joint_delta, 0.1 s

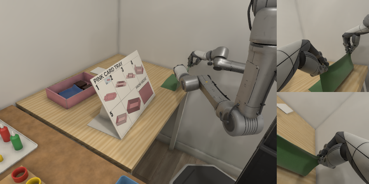R joints -14 20 -20 110 -26 -36 35, 518 -297 118, 43 -14 -89, 90 9 42, 0, tips 17 43 135, 26 54 136, 7 53 136, -12 51 131. L joints -10 1 -42 99 9 -11 9, 468 -102 118, 36 -64 -68, -75 23 -62, 0, tips 17 -43 135, 26 -54 136, 7 -53 136, -11 -51 132. Torso joints 939. Base. Camera -32 847 630, 56 -63 -54, -71 -70 7

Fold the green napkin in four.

R551505473482534409479500t502517494i497490496m499493497 L523501516484527471527500t501488496i497508497m500505498r500500500 B500500500
